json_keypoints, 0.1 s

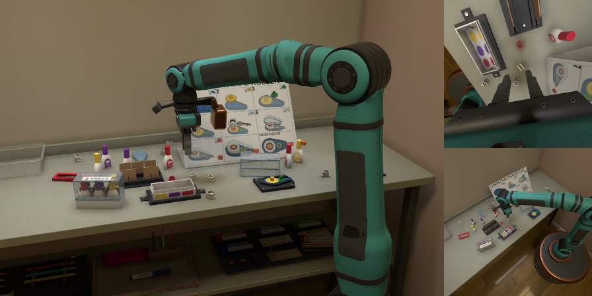R 656 122 111, 0 -1 -100, 92 -39 0, 32. Camera -516 823 661, 76 -54 -37, -58 -81 -1
{"arm": {"points": [656.1, 122.7, 231.3, 631.8, 132.2, 111.3, 680.0, 111.6, 111.3]}}

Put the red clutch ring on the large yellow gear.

{"arm": {"points": [684.9, 154.6, 193.8, 659.6, 164.0, 73.9, 708.5, 145.1, 73.6]}}
